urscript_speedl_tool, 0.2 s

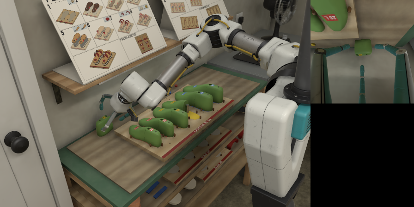R -226 690 1011, -45 76 46, -88 -32 -34, 92, tips 0 -52 199, 45 26 199, -45 26 199. Base. Camera 785, -3 53 85, 100 5 0

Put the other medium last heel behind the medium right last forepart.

speedl(in_tool([0.000, 0.006, 0.015, -0.02, -0.01, -0.05]), a=5)
rq_move(120)
set_thumb([0.000, 0.000, 0.000])
set_index([0.000, 0.000, 0.000])
set_middle([0.000, 0.000, 0.000])
set_base([0.000, 0.000, 0.00])
